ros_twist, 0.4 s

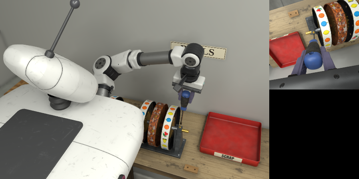R 588 -249 331, 15 9 -98, 7 99 10, 32. Base. Camera -238 -374 1009, 74 30 -60, 34 -94 -6

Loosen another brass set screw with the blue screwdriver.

twist: {linear: {x: -0.001, y: 0.003, z: -0.011}, angular: {x: 0.00, y: 0.00, z: 0.00}}
gripper: {position: 0.022}
cmd_vel: {linear: {x: 0.000, y: 0.000}, angular: {z: 0.000}}
